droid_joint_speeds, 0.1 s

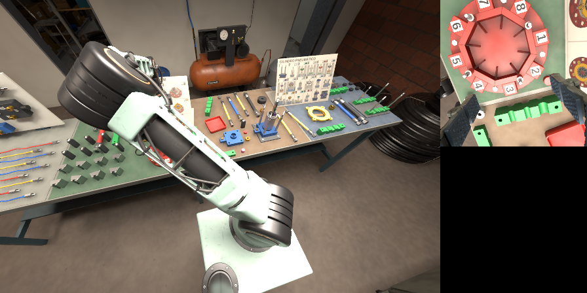R joints -55 48 -49 85 38 65 89, 540 228 168, 0 -1 -100, 100 -1 0, 103. Torso joints 436. Base. Camera -10 116 702, 56 -15 -82, -26 -97 0

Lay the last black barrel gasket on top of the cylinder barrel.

[-0.11, 0.36, 0.08, -0.58, 0.11, 0.18, 0.45, 0.25, -0.005, 0.000, 0.000, 0.00]
